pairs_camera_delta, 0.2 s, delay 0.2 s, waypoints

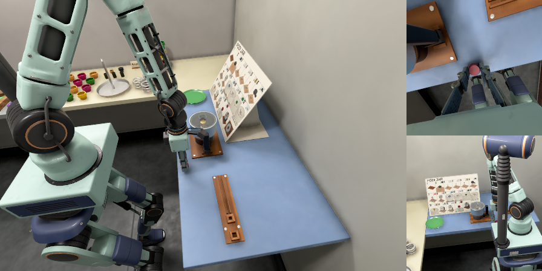R -75 107 753, 5 71 70, 14 69 -71, 30. Base. Camera 1435, -5 -71 -70

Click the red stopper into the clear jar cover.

position x=-3 y=-43 z=-28 rotation rx=+0.0 ry=+0.0 rz=-0.1 grip=-11 | base forward=+0 left=+0 turn_left=+0.0
